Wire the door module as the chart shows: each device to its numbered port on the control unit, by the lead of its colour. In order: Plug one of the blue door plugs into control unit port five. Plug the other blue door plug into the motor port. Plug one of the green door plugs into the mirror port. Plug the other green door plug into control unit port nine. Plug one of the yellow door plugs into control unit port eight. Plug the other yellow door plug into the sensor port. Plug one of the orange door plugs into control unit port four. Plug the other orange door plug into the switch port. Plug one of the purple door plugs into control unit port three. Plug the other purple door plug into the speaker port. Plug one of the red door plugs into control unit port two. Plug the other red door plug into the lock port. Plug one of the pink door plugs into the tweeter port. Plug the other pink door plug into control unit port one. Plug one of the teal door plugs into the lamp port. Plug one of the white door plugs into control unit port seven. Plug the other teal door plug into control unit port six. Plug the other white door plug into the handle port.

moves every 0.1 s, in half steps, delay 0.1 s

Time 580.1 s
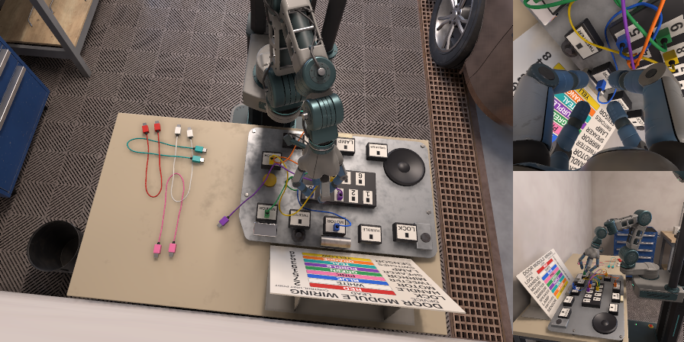C568 R539725327508593464600491500040t500470657i530500657m500529658r471500657e519644418

R426498488496572492500r499500500
R427500486491572492500
R421500487488572489500
R415502485485570490500
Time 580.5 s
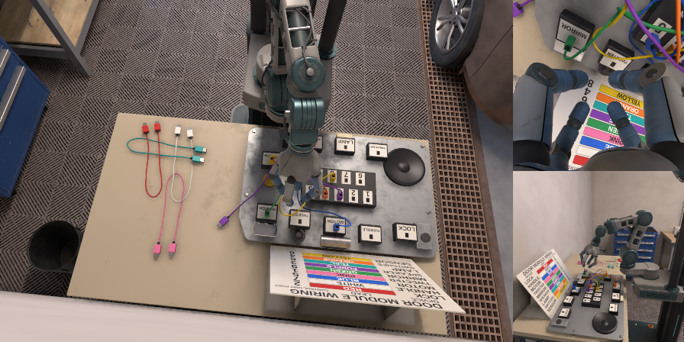C568 R525725325496592460588484456042t500469657i530500657m500530658r469500657e520645419

R407506484484570491500
R402512483482570490500
R396524482482570487500
R392534481482568487500
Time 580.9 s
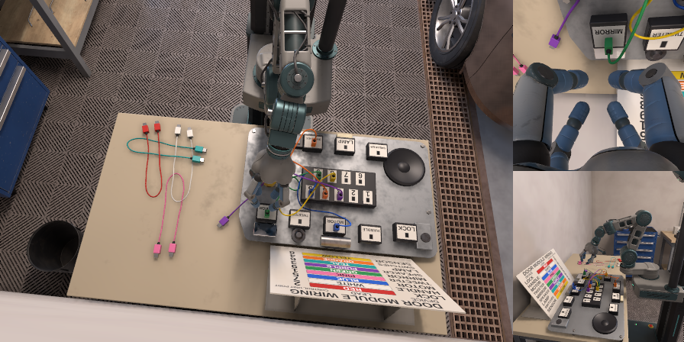C568 R502727321480587455548469418042t500469657i530500657m500530658r469500657e522643415

R394554481486564488500
R405574483490556486500
R431584487498536489500
R457582492506518492500
